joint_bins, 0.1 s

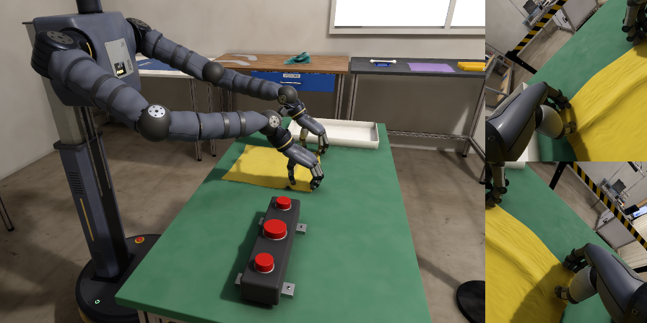R joints 61 16 -67 52 36 -53 41, 725 -127 15, 1 0 -100, 100 2 1, 42, tips 15 19 125, 21 75 125, 3 76 126, -12 75 122, -28 77 109. L joints 61 4 -52 34 41 -46 10, 752 90 16, 1 -1 -100, -97 26 -1, 30, tips 15 -25 125, 21 -66 126, 4 -73 125, -12 -66 122, -28 -68 109. Torso joints 754. Base. Camera 717 -1027 542, -17 87 -46, 98 18 -3

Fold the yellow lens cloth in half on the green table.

128 128 128 128 128 128 128 115 128 128 128 128 128 128 128 127 128 128 128 128 128 128 128 128 128 128 129 128 128 128 45 129 121 126 128 132 127 128 131 128 128 130 128 128 129 128 128 128 128 128
